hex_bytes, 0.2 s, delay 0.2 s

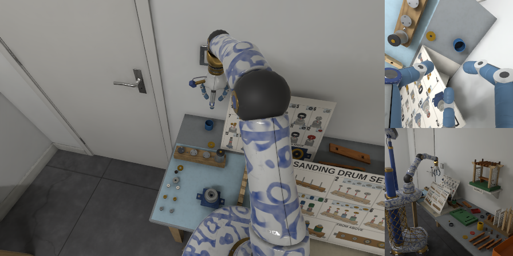R 87 532 577, 2 100 5, 19 -6 98, 49, tips 0 -34 146, 28 16 145, -27 16 145. Base. Camera 780, 0 78 63, 100 0 0

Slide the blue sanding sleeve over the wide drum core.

83089B9D67F380078999E8007DA80D82E8198197C4826819800800800
